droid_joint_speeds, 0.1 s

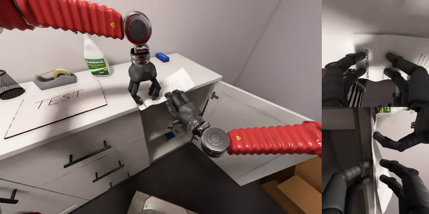R joints 101 30 -111 128 -28 -57 108, 547 81 825, 71 70 0, 0 0 100, 16, tips 18 -16 147, 18 16 147, -18 16 147, -18 -16 147. L joints 144 40 -119 111 -64 78 15, 511 180 835, 0 0 -100, 70 -71 0, 40, tips 18 28 147, 18 -28 147, -18 -28 147, -18 26 147. Torso joints 197. Head 16 44. Camera 190 22 1119, 69 20 -70, 28 -96 0

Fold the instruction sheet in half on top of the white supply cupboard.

[0.00, 0.13, 0.01, -0.05, -0.06, 0.17, 0.06, 0.87, 0.000, 0.000, 0.000, 0.000, 0.000, 0.000, 0.000, 0.000, 0.000, 0.000, 0.000, 0.000, 0.00, 0.00, 0.00, 0.00, 0.00, 0.00, 0.00, 0.64, 0.000, 0.009, 0.000, 0.000, -0.016, -0.004, 0.000, -0.020, 0.003, 0.000, 0.024, -0.003, 0.000, 0.00, 0.00]
